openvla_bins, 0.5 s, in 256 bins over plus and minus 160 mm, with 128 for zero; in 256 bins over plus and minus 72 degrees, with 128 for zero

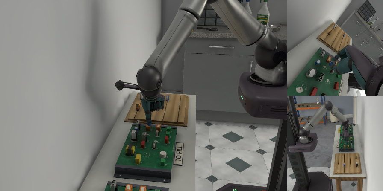R 21 85 1094, 2 90 43, 14 -43 89, 3, tips 15 34 124, 16 59 125, 7 45 63, -10 42 56, -22 42 51. Base. Camera 586, -1 -92 -39

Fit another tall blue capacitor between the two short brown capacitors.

139 143 101 129 177 148 0 128 128 128 128 128 128 128 128 128 128 128 128 128 128 128 128 128 128
